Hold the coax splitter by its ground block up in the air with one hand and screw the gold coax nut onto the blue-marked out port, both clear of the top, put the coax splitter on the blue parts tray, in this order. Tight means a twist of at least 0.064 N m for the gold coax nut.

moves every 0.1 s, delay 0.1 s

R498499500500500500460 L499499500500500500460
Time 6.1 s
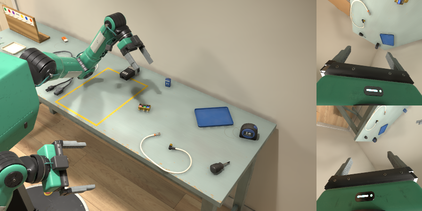C540 R448677400568554549473456586110e362711325 L481692544555565447545530584110e400728600

R500501503499499498460 L500501497501500500460
R504504508497496495460 L502505491502499501460
R508507513494494492460 L505512483504498503460
R510510518492492490460 L509519475505497505460
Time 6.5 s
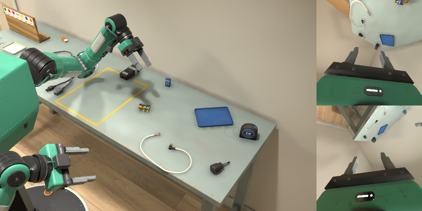C540 R450678402569552550467460586070e363712326 L482693541555566449544529585055e401728600

R511511521491491488460 L512525469507496506479
R512512521492490488460 L513528466508496506500
R511511521492490488477 L513528464508495506500
R511511521491490488500 L514528463508495507500
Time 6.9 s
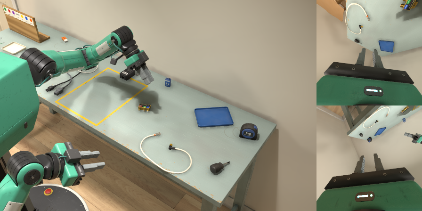C540 R455683411570547554450478584023e366716330 L488705528551576459537524590023e407719604

R511511521491491488500 L514527464508496507500
R511510519492491488500 L513526465508496506500
R509509518493492489500 L511523468507496505500
R507508515494493491500 L509518475505496504500
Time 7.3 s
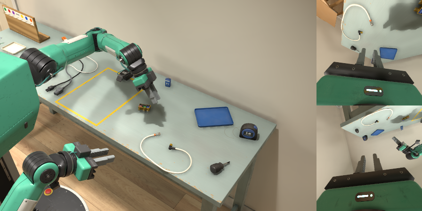C540 R460688420570542558437498578024e370720334 L494717513545585472529516595023e422694607

R505506512495494493500 L507515480504497504500e533404478
R505506512495494493500 L508515479504497504500e535415466
R508508515494493491500 L510519473506497505500e543425450
R510510518493492490500 L512523467507497506500
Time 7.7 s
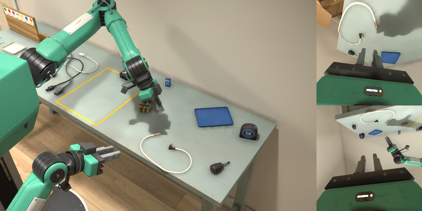C540 R464692426569539561430512571024e372722337 L498725504540590481523510597023e437655599

R511510520492491489500 L512524464507497506500
R510511521492491488500 L510523466506496506500
R509509519493492489500 L507518473504497505500
R506507515494493492500 L505512482503498503500
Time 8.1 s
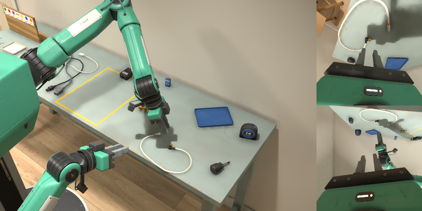C540 R469697435567535566426531559024e375724341 L504736491532594493517502599023e456636573

R502503509496496495500 L502505491
hold
R498500500
hold
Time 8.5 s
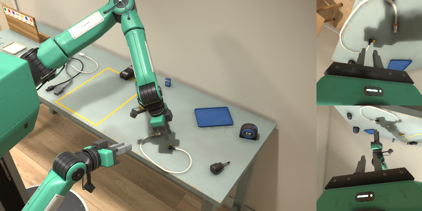C540 R470698438566534568425538554024e377724343 L505738488531595495516500599023e461635564

L499499499
hold
hold
R498498499 L498497500
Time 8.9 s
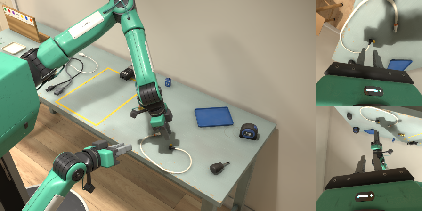C540 R470698438566534568425538554024e377724343 L505738487531595495516500599023e461635564

hold
hold
hold
L502504499501501505500
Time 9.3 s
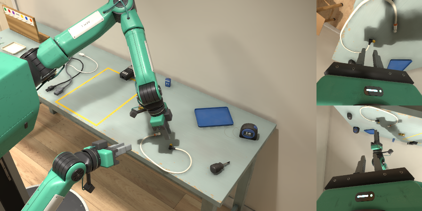C540 R470698438566534568425538554024e377724343 L505738488531595495516500599023e461635564

L506510498502502510500
L510515498503503514500
L512517498504504516500
L512520498503504517500
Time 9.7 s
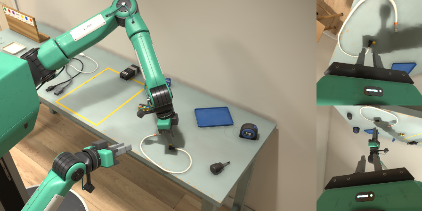C540 R470698437566534567425538554024e377724343 L508743487515599498519499598023e464637560

L510521498503503515500
L505519499502502509500
L501515499501501504500
L498508500
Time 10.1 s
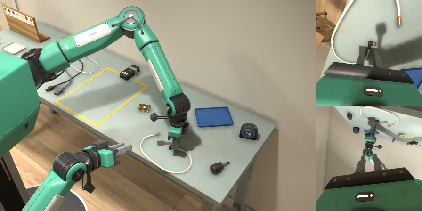C540 R470698437566534567425538554024e377724343 L512752487496600501523500597023e470644551

L499502500
hold
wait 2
L498501500499500499500
L498503500499499499500
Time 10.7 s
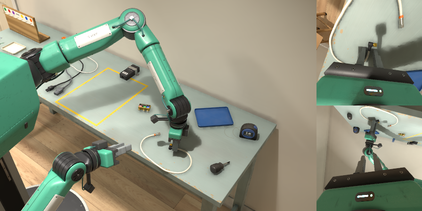C540 R470698437566534567425538554024e377724342 L512753487496600501523500597023e471646550

L499504500
L500503500
L499503499
L498502499
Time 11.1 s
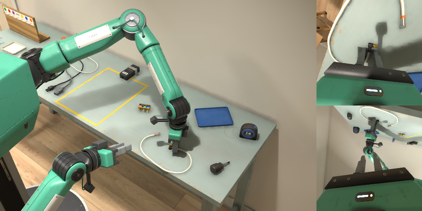C540 R470698438566534567425538554024e377724343 L512755487497600500522500598023e471647550

L498502500
L499502500
L499499500
hold
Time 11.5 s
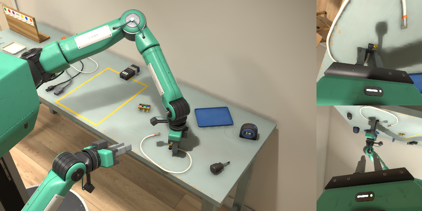C540 R470698438566534567425538554024e377724343 L512756487497600500522500598023e471647550

hold
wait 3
L499498500
L499497500500500499477
hold
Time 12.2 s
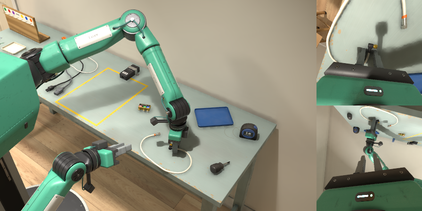C540 R470698438566534567425538554024e377724343 L512756487497600500522500598023e471647550

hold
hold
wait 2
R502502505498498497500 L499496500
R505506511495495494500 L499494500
